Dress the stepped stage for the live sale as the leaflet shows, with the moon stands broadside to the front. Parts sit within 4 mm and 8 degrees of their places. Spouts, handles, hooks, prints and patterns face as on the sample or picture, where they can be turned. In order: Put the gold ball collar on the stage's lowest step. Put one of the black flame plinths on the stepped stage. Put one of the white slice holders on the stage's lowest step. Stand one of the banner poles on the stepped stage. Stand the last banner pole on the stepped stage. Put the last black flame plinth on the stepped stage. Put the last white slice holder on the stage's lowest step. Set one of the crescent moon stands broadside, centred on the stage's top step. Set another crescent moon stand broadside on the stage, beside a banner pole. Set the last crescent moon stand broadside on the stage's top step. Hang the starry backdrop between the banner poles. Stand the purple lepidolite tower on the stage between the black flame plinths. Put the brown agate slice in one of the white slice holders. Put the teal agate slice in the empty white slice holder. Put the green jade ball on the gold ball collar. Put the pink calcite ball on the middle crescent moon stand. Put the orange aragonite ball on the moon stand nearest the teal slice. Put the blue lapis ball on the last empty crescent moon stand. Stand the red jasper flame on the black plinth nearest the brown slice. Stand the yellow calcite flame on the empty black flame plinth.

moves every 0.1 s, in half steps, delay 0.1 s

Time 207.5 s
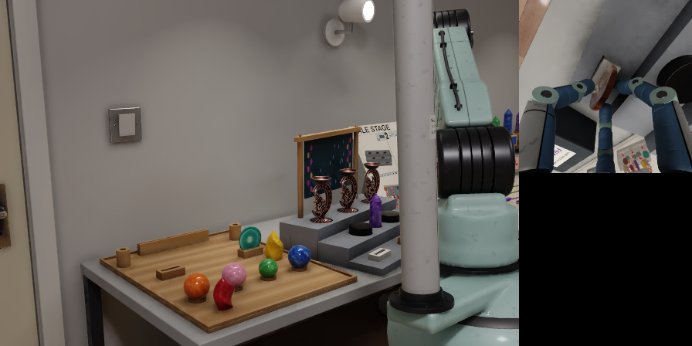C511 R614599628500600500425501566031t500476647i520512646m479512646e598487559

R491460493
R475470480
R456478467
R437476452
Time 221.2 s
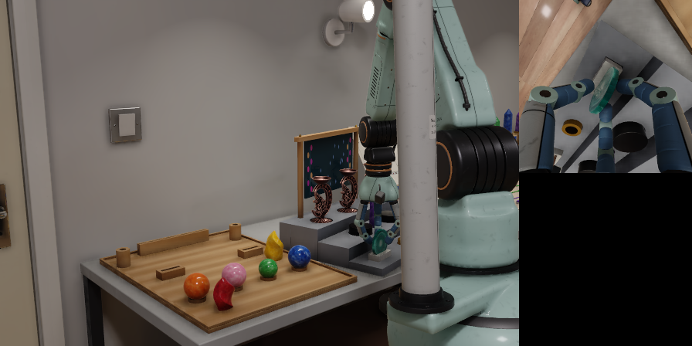C511 R569601575502600499423502564031t500476646i520512647m480512646e574463533

R498462500
R490462495t500489500i510506500m490505500
R473474488t500488500i511506500m489506500
R450488479500496500500
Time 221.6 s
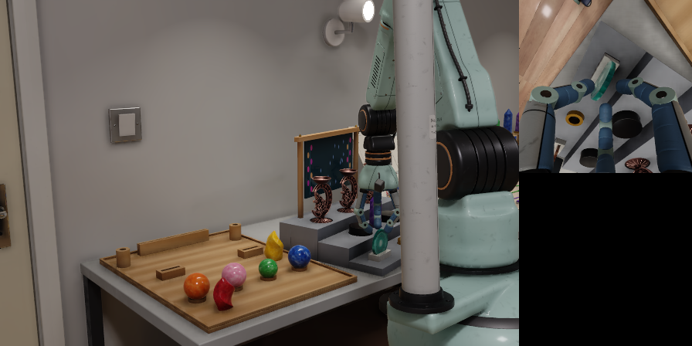C511 R568594574502600499423502564034t500475646i521513647m479513646e575460526

R428492471500486500500
R415492464500476500500
R411492460500470502500
R409496460500468502500
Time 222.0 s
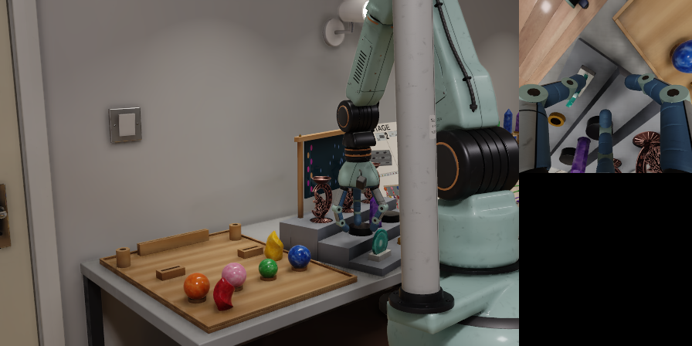C511 R551591567503600500415502553055t500464646i531518647m469518646e568458520

R407502464500466502500
R408510468500466502500
R406516470500466502500
R406522470498464504500
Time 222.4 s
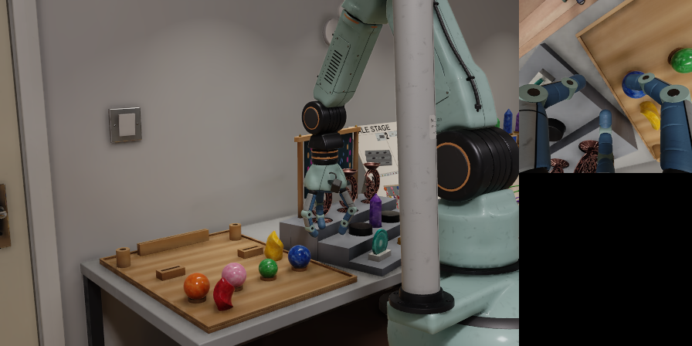C511 R531592559502600501405502530056t500464646i531518647m469518646e559460519

R408526472498464504500
R412528474500466502500
R418528476500470502500
R434524480500478502500
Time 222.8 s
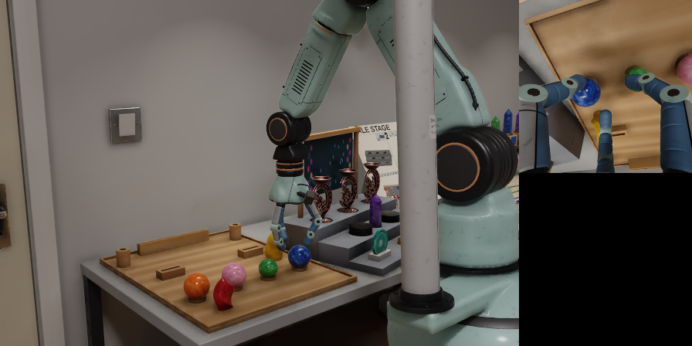C511 R513597554501600501400501507056t500464646i531518647m469518646e550464520

R459518487498490502500
R478510494498496502500
R492504499
hold
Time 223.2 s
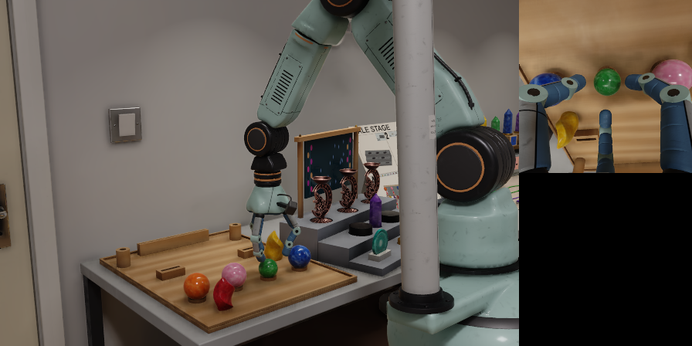C511 R503601551501600500400501497056t500464646i531518647m469518646e543468520

hold
R500500500
R500504500
R498512500
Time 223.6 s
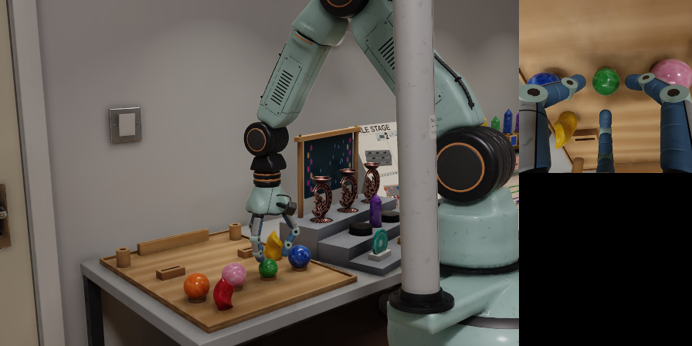C511 R503601551500600500400500497056t500464646i531518647m469518646e543468520

R498522500500500502500
R500536498
R500540498
R500532500
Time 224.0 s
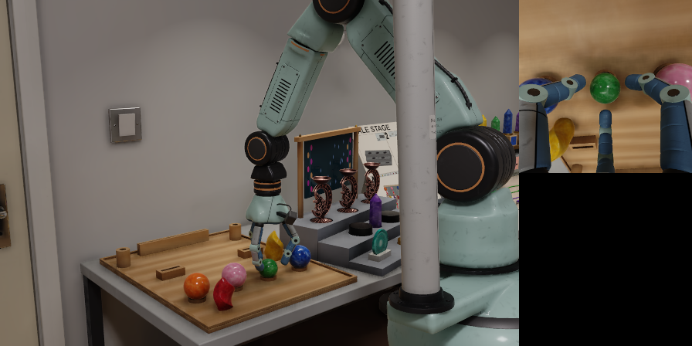C511 R503607551499600500400499497056t500464646i531518647m469518646e541470522

R500518500
hold
R500502500
Rt500504500i496498500m504498500
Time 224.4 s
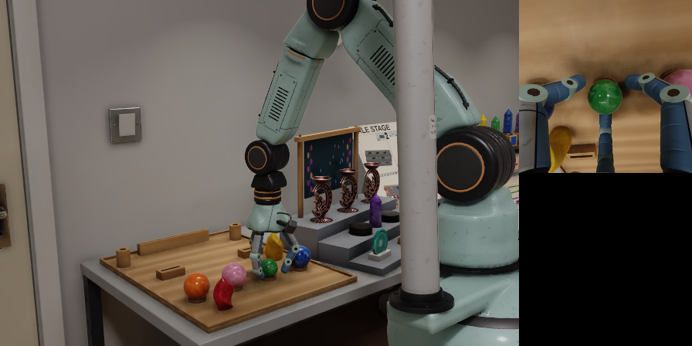C511 R503611551499600500400499497056t500464646i531518647m469518646e538473524

Ri496497500
Rt500505500i496497500m504498500
Rt500504500i496497500m504498500
Rt500504500i495498500m504498500
Rt500504500i495498500m504498500
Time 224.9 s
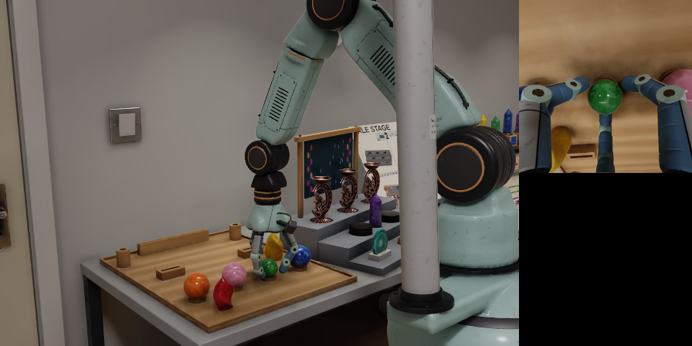C511 R502611551499600500400499497046t500469646i527515647m473516646e538473524

Rt500504500i495498500m504497500
Rt500502499i497498499m503498499
Rt500510496i486492494m513492494
Rt500518492i477487487m523487488
Rt500521490i474485484m526485485
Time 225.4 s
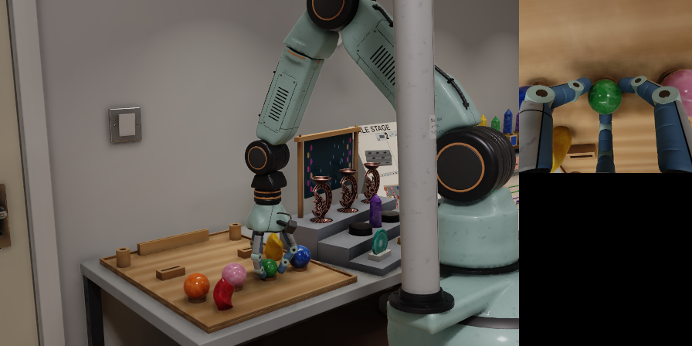C511 R502611551499600500400499497038t500473646i523513646m476514646e538473524

Rt500521491i475485485
hold
hold
R502490500
R506478502
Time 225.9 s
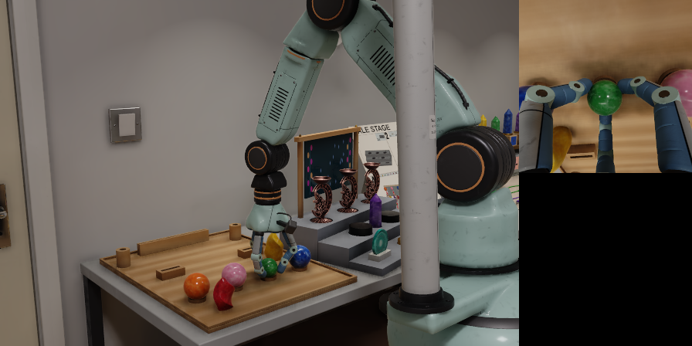C511 R502611551499600500400499497036t500473646i522513646m477514646e538473524

R521468507
R541462513500502500500
R562452522500506500500
R574446529500512500500
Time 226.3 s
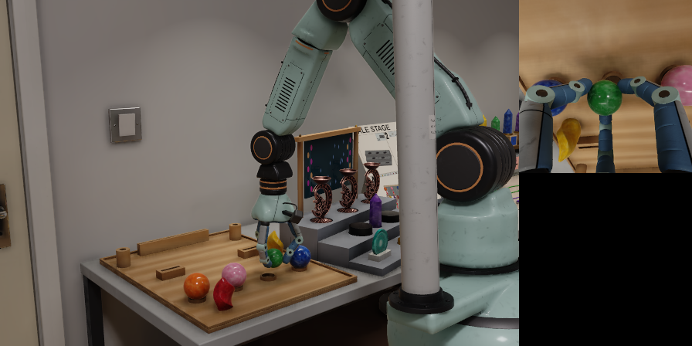C511 R507605552499600501400499497036t500473646i522513646m477514646e544469522

R585444534500516498500
R587450536500518498500
R587456540500520498500
R589462544500520498500
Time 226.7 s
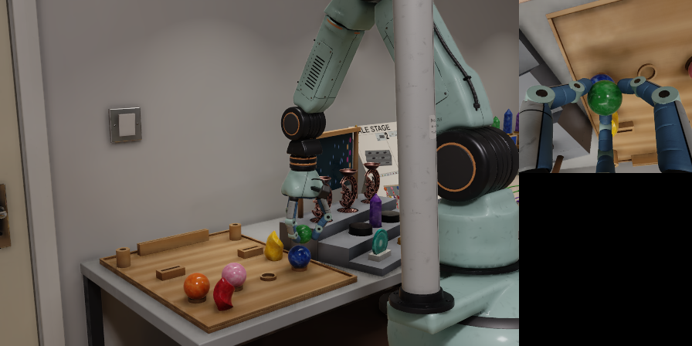C511 R525593559499600501400499508036t500473646i522513646m477514646e558460519

R592472550500518498500
R592482552500518500500
R590494556500520498500
R590502558502520498500
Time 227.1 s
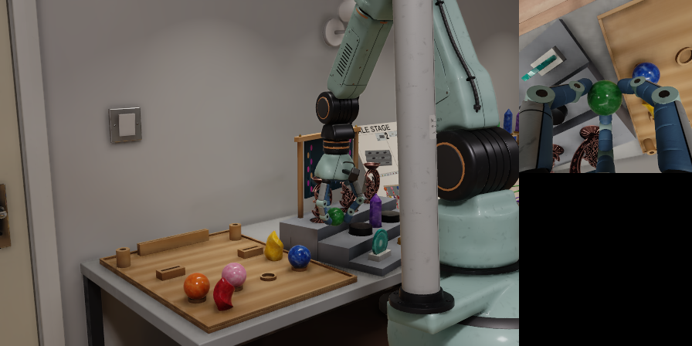C511 R544587569498600500402498522036t500473646i522513646m477514646e569457519

R588512558502520498500
R588520558500520498500
R588528558500520498500
R586534556502520498500
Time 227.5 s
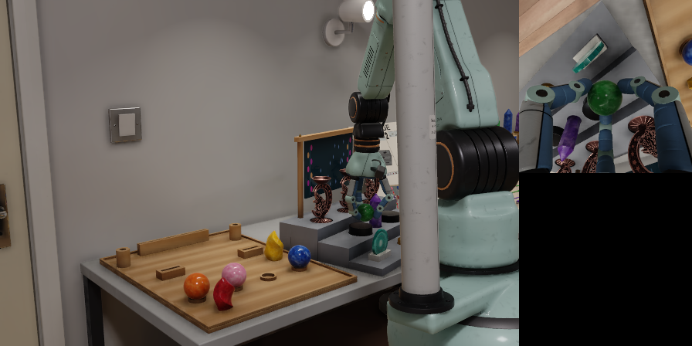C511 R564589582499600500407499537036t500473646i522513646m477514646e575460526

R582538556502520498500
R580542555502518498500
R569540545500514498500
R555534536500510500500
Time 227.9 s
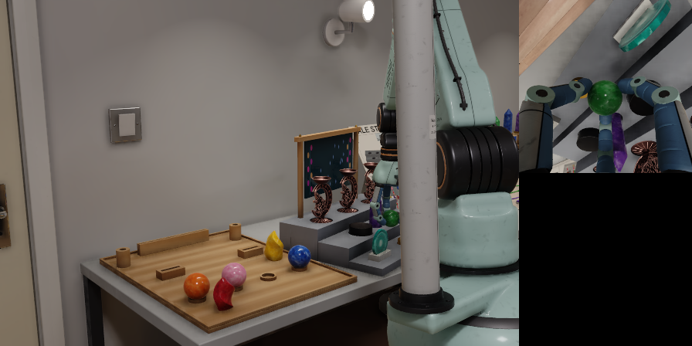C511 R582596594499600501413499549036t500473646i522513646m477514646e582466539

R538528525
R525520516502502498500
R513510509
hold
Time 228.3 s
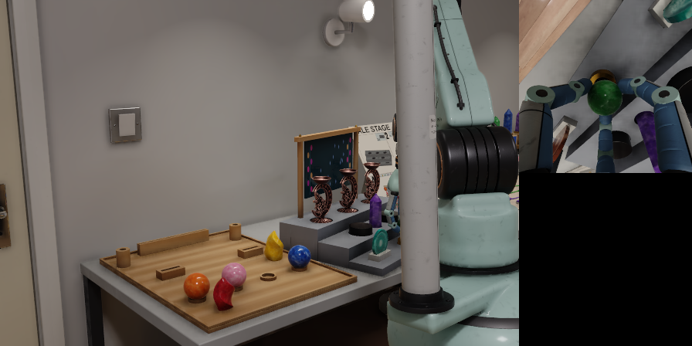C511 R592603600499600501416499554036t500473646i522513646m477514646e586472546

hold
hold
R500502500
R500504500
R500506500
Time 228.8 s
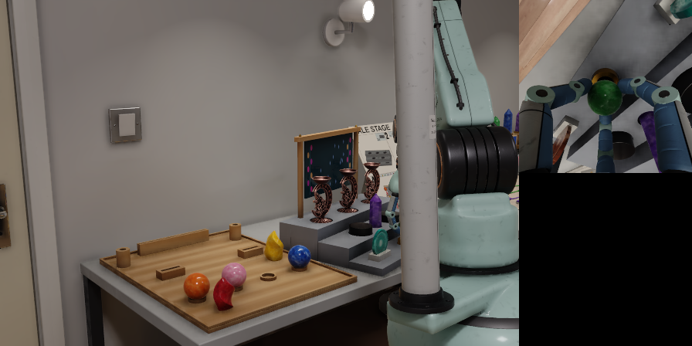C511 R592603600500600501416500554036t500473646i522513646m477514646e586472546

R498508498
R498510498
R500512500
R500512500
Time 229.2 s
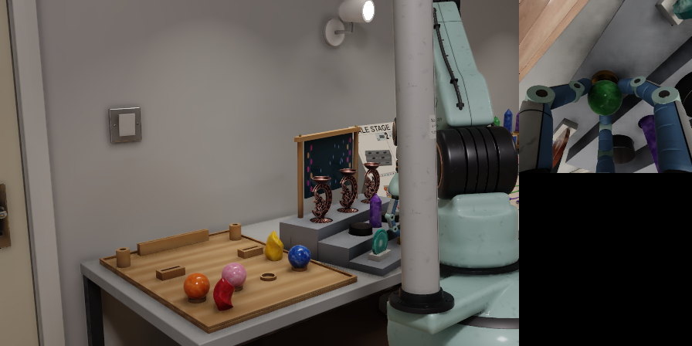C511 R592605600500600501416499554036t500473646i522513646m477514646e586473547

R500510500
R500506500
R500500500
hold
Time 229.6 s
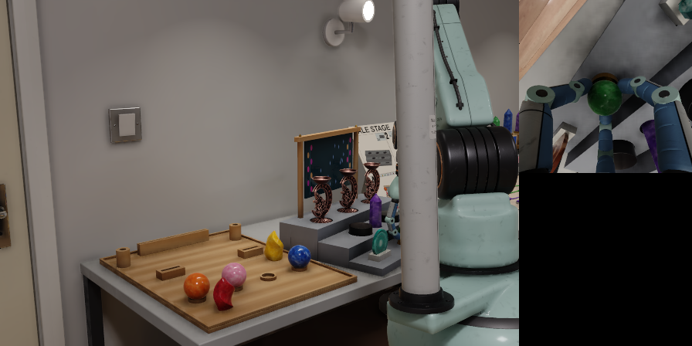C511 R592607600500600501416499554036t500473646i522512646m477514645e586474548

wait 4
Rt500519492i477486488m524486488
Rt500509496i488493495m512493495
Rt500499500i500500501m500500501
Rt500498500i502501500m498501500
Rt500496500i503502500m497502500
Rt500494500i507504499m495503499
Rt500494500i507504500m494503500
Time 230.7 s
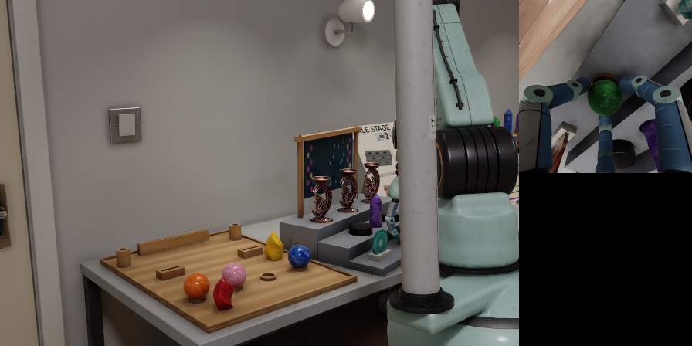C511 R592607600500600501416499554043t500470646i524514646m474515646e586474548

Rt500496501m496502501
Ri502501501
R500492500
R500478500
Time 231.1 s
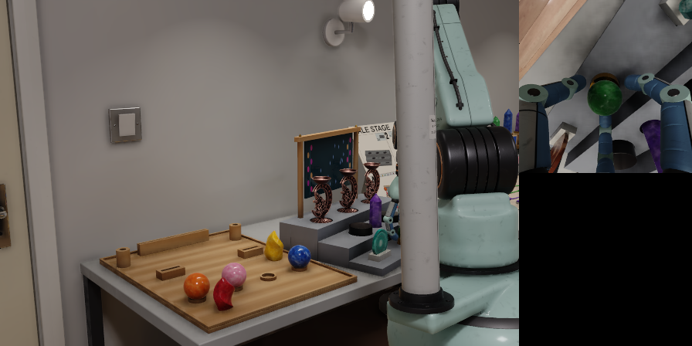C511 R592607600500600501416499554054t500465646i530517646m470517646e586474548

R498470498
R496466494t500499500i501501500m499501500
R481464485t500494500i506504500m494503500
R460466471
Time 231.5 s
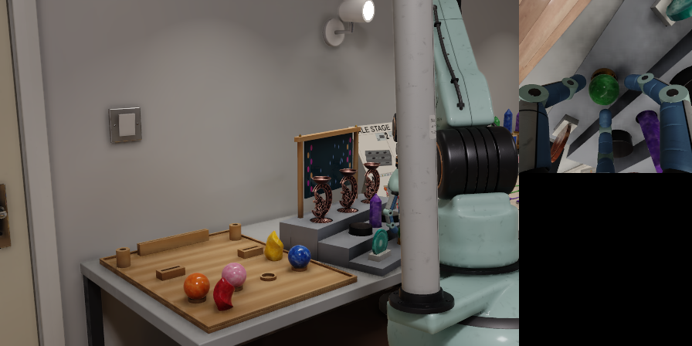C511 R591601600500600501416499554054t500465647i530517647m470518647e586471545

R441466456t500495500
R426464447
R418466444
R414470444
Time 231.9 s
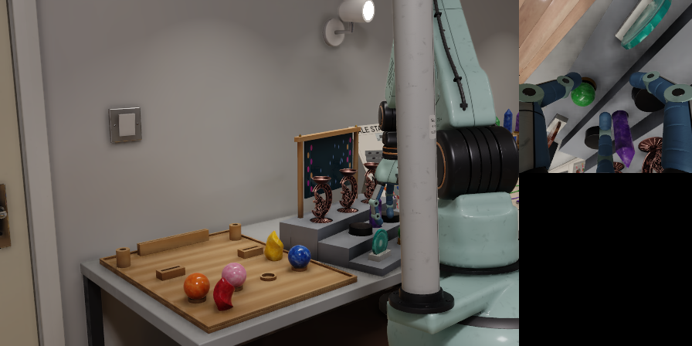C511 R579593591500600501416499554067t500459647i536521647m464520647e580464535

R412476446498504502500
R410482446500510502500
R408490446500514502500
R406496448500516502500
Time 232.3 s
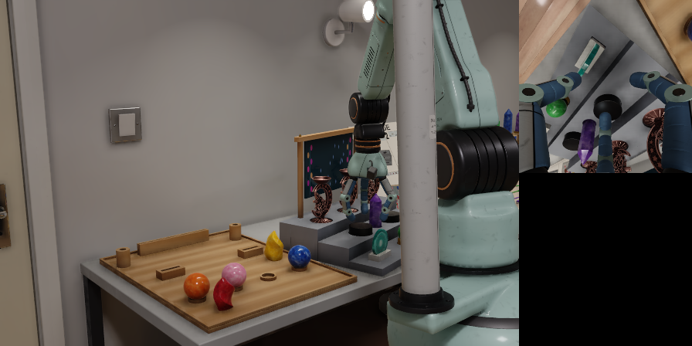C511 R558587577500600502418499558067t500459647i536521647m464520647e572458522

R404502450500516500500
R404506450500516500500
R404512448500516502500
R404514448502516502500
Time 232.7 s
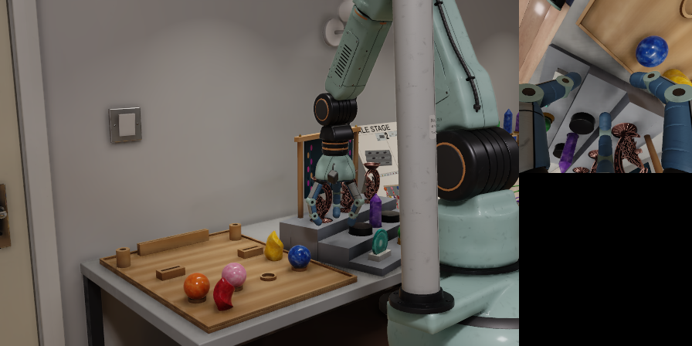C511 R537588566501600503426499567067t500459647i536521647m464520647e564458518

R406516450502516502500
R406518450500516502500
R406520450500516502500
R406520450500516500500
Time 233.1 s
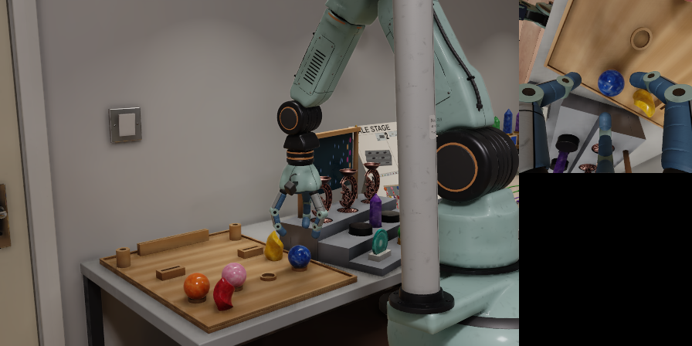C511 R516591555501600504435498576067t500459647i536521647m464520647e553461516

R408520448500516500500
R408520446500516502500
R412520450500512502500
R419520454
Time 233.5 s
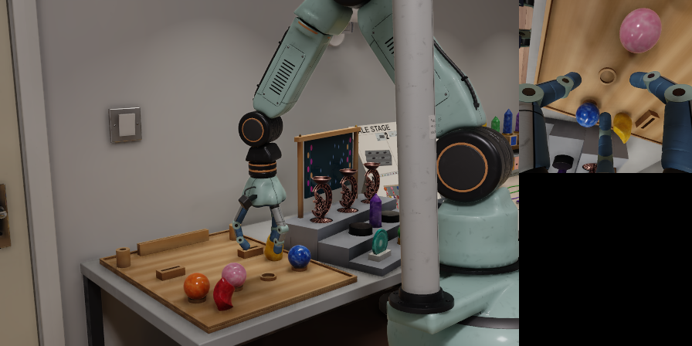C511 R499595545502600505443497582067t500459647i536521647m464520647e544465514

R437516462
R460510475500500502500
R479506487
hold
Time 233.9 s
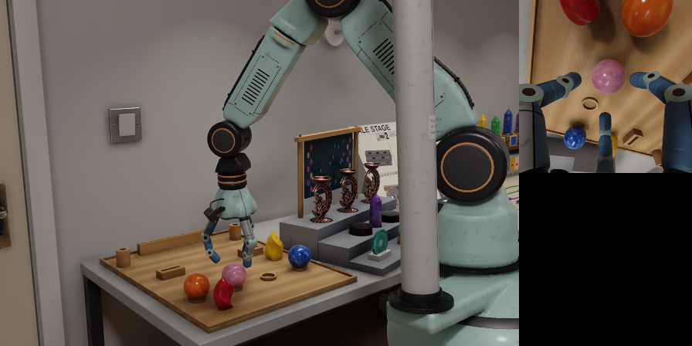C511 R485599537502600505445497584067t500459647i536521647m464520647e535470511

hold
hold
hold
hold
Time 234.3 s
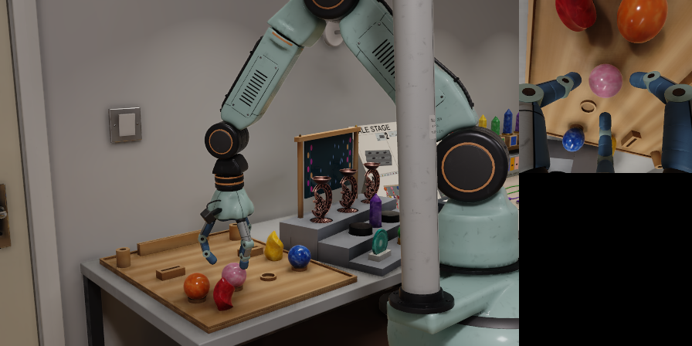C511 R484599536502600505445497584067t500459647i536521647m464520647e534470511

R500502502
hold
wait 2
R500504500
R500512500
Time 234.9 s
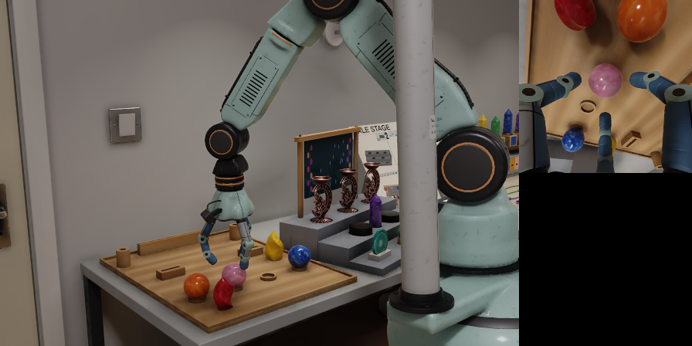C511 R484599536502600505445497584067t500459647i536521647m464520647e534470512

R500522500
R500530500
R500534500
R500534502
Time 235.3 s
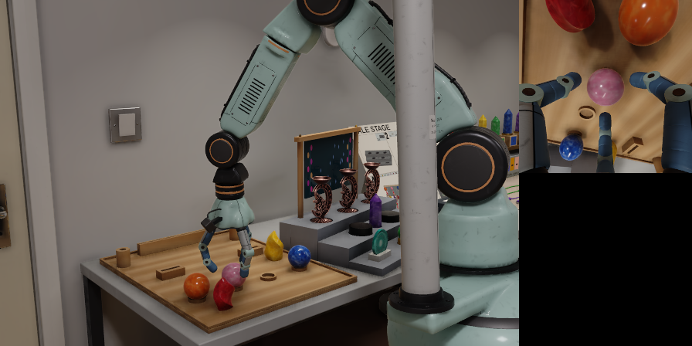C511 R484606536502600505445497584067t500459647i536521647m464520647e531473513

R500524502
R500516500
hold
hold
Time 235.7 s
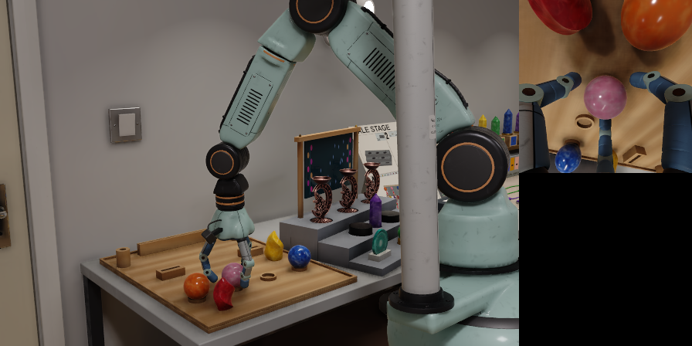C511 R484609537502600505445497584067t500459647i536521647m464520647e529475514

Rt500505500i496497500m505498500
hold
Rt500505500i496497500m505498500
Rt500505500i495497500m505497500
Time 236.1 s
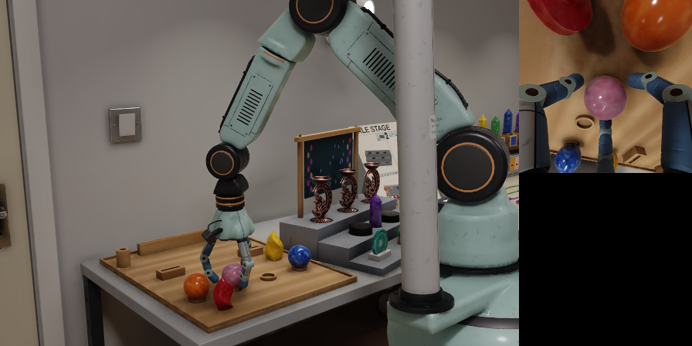C511 R484609537502600505445497584059t500463647i533519647m468519647e529476514

Rt500505500i495497500m504497500
Rt500505500i495497500m504497500
Rt500505500i495497500m500499500
Rt500501499i498499499m502499499
Rt500509497i488494496m513493496
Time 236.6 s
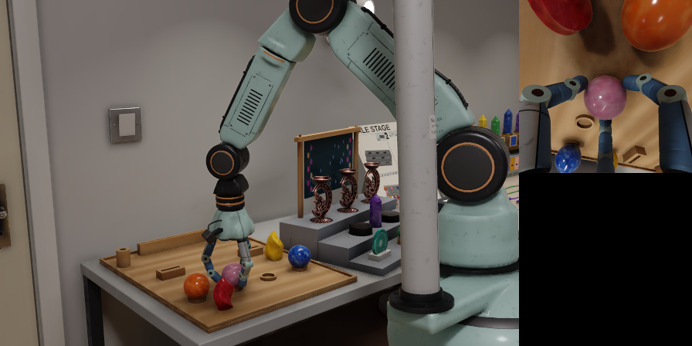C511 R484609537502600505445497584050t500468647i529516647m470517647e529476514

Rt500518493i478488490m524486490
Rt500524491i471483485m530482485
Rt500523491i472484485m529483485
hold
hold
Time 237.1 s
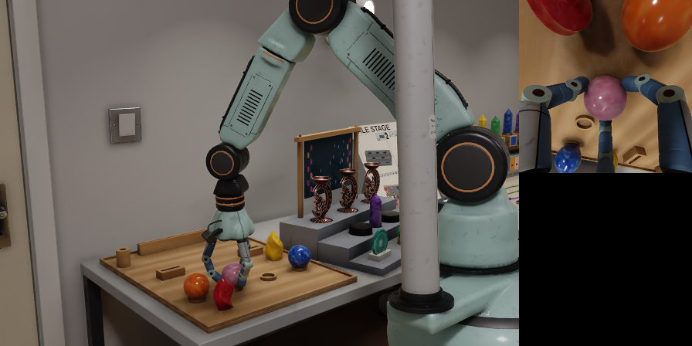C511 R484609537502600505445497584046t500469646i527515646m472516646e529476514

R502490502
R504480504
R515470517
R528462532500496500500
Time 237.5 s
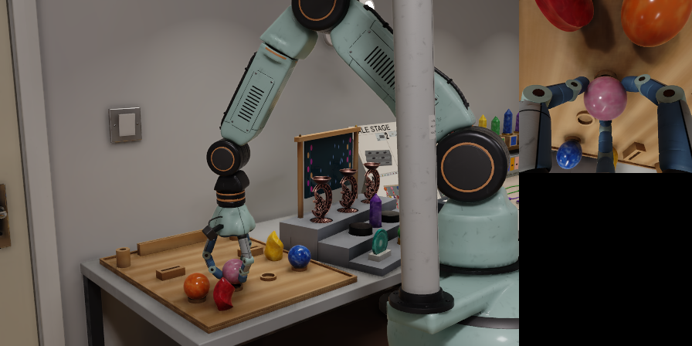C511 R485607537502600505445497584046t500469646i527515646m472516646e530474514

R543452547500494500500
R554442556500494498500
R558436560500492498500
R560436562500492500500
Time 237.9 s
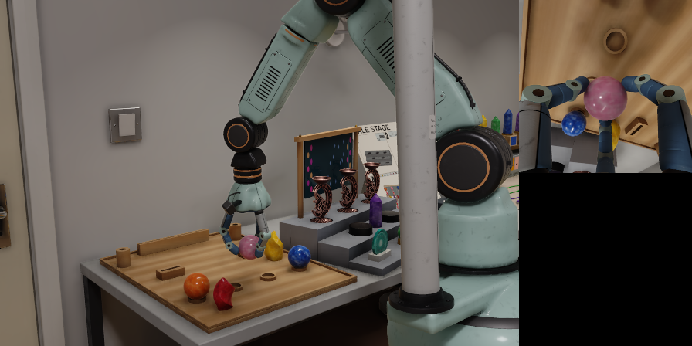C511 R495596548502600505442497581046t500469646i527515646m472516646e540468516

R560436562500492500500
R558436562502492498500
R558438562502492498500
R559440564500492500500
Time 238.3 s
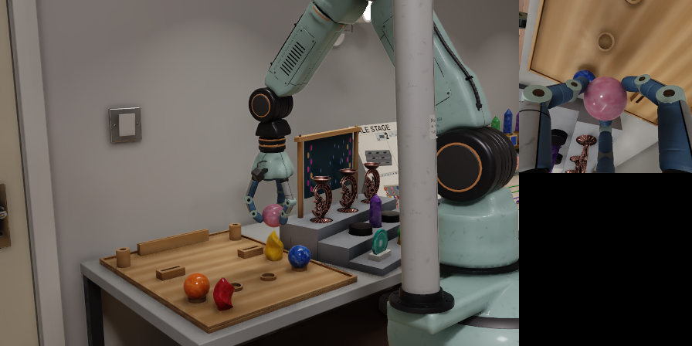C511 R510580563501600505436497577046t500469646i527515646m472516646e556460515

R559442566500492500500
R561444568500492498500
R561448570502492498500
R561452572502492498500
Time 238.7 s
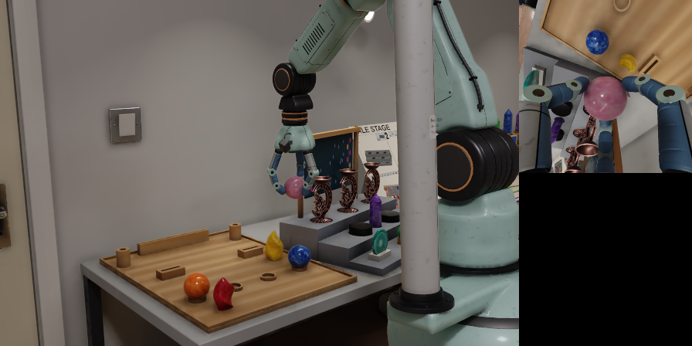C511 R521569576501600505432497573046t500469646i527515646m472516646e563458516

R561456574500492498500
R561460576500492500500
R562468580502494500500
R562476582502494498500
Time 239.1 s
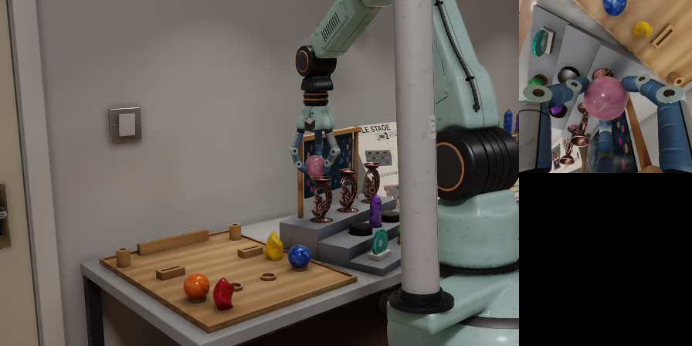C511 R535560593500600505428497569046t500469646i527515646m472516646e568458519

R562484584500492498500
R560492586500492500500
R558502588502492500500
R556510584502494498500
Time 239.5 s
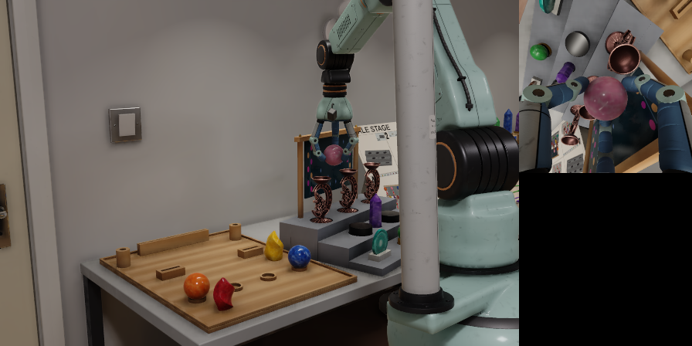C511 R548557611500600504424497565046t500469646i527515646m472516646e570462529

R547516573
R536520558
R525518542502500500500
R514514525
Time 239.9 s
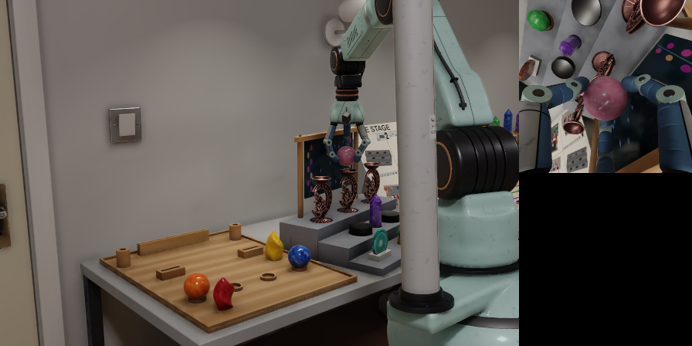C511 R558561627501600505422498563046t500469646i527515646m472516646e573471543

R507508512
hold
hold
hold
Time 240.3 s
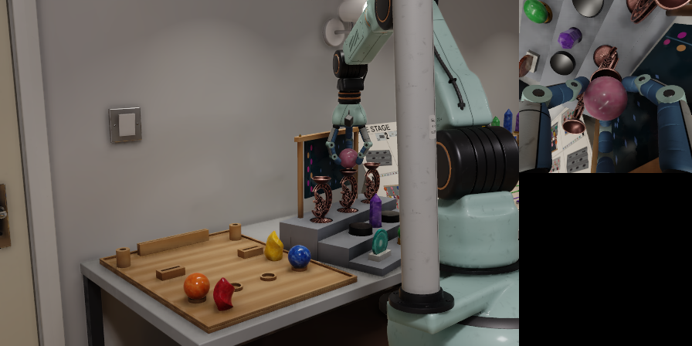C511 R559562628501600505422497563046t500469646i527515646m472516646e573472544

hold
R500500500
R500502498
R500504498
R500506498
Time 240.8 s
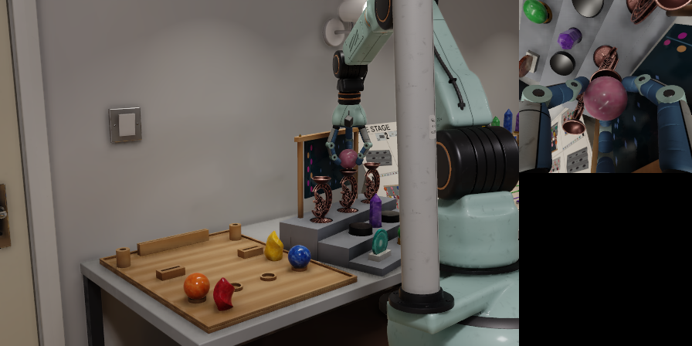C511 R559563628501600505422497563046t500469646i527515646m472516646e573472544

R500510500
R500510500
R500508500
R500508500
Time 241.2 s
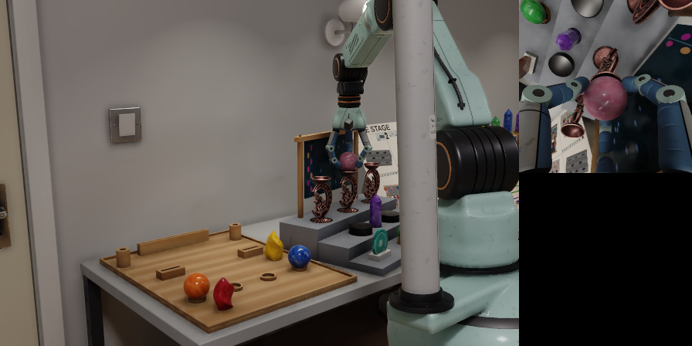C511 R559565628501600505422497563046t500469646i527515646m472516646e573472545

R500510500
R500510500
R500508500
R500498500
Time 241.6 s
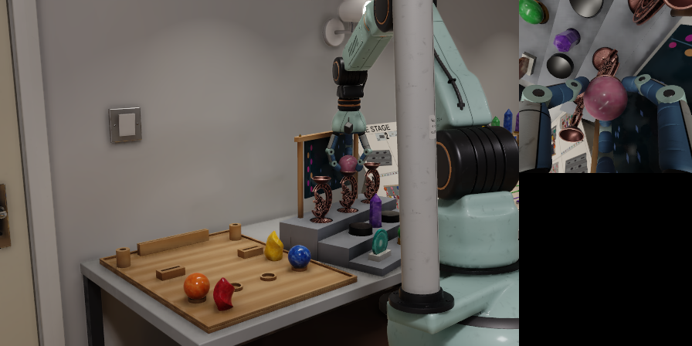C511 R559567628501600505422497563046t500469646i527515646m472516646e573473545

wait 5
Rt500521491i474486487m527484486
R500500498t500510496i487493495m514492495
Rt500499500i500500501m500500501
Rt500498500i502501500m498501500
Rt500496500i504502500m497502500
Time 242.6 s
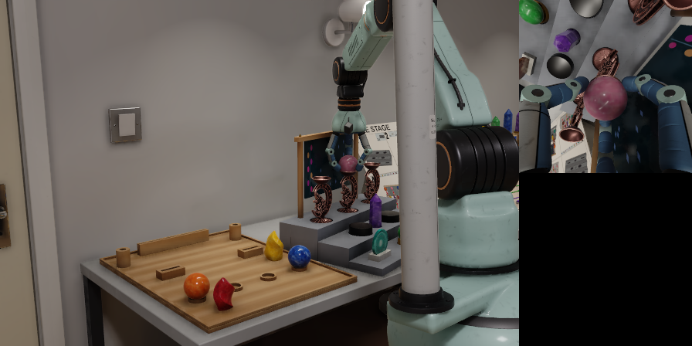C511 R559567628501600505422497563048t500469646i527516646m471517647e573473545

Rt500492500i507504499m494503499
Rt500492500i507504500m494504499
Rt500495500i505503500m496502500
Rm499501500
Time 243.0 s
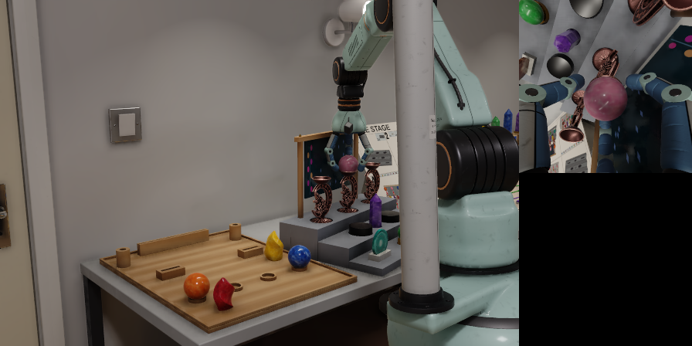C511 R559567628501600505422497563062t500461646i533519646m466520646e573473545

R500492500
R500480500
R500468498
R498462494t500499500i501501500m499500500
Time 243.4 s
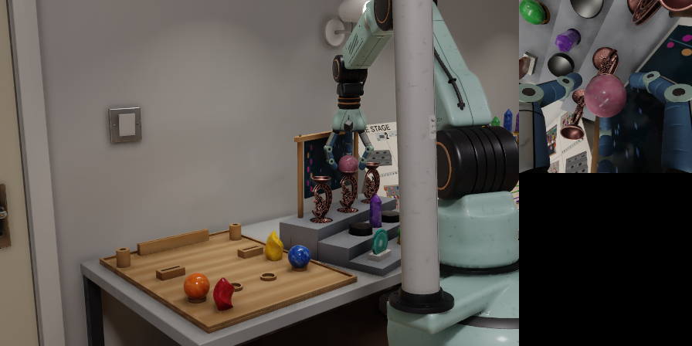C511 R559565628501600505422497563065t500460646i535520646m465521646e573472544

R491462481
R479466463
R466472440
R452478421
